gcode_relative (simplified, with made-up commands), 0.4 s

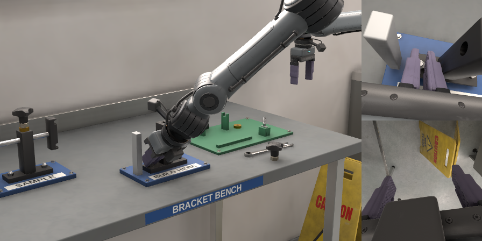R 552 -335 57, 0 0 -100, 0 -100 0, 94. L 384 642 42, 74 -11 -66, -15 -99 0, 12. Base. Camera -630 1628 557, 65 -70 -28, -74 -68 -1

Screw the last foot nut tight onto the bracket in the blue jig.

T2 G91 G1 X-0.4 Y-0.8 Z-0.9 A0.1 B0.5 C-16.3 S0.0
